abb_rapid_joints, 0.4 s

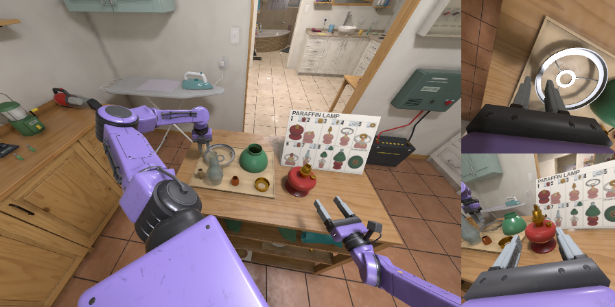R joints 104 5 31 91 129 -60 16, 546 104 140, 40 91 -8, 91 -40 0, 70. L joints 48 107 106 89 -56 -77 -115, 316 658 86, 0 0 -100, 88 -48 0, 30. Torso joints 830. Base. Head 57 46. Camera 95 68 687, 38 58 -72, 83 -55 0
T_ROB_R: MoveAbsJ [103.6,4.7,30.9,91.1,129.3,-59.8,15.9], vmax, fine, tool0;
T_ROB_R: g_MoveTo 70.0;
T_ROB_L: MoveAbsJ [47.6,106.7,105.8,89.2,-55.9,-76.9,-115.2], vmax, fine, tool0;
T_ROB_L: g_MoveTo 29.8;
Set_torso [830.1];
Set_base [0.0,0.0,0.0];
Set_head [56.6,45.9];

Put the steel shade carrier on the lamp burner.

T_ROB_L: MoveAbsJ [47.0,104.0,102.5,88.2,-58.5,-71.9,-116.1], vmax, fine, tool0;
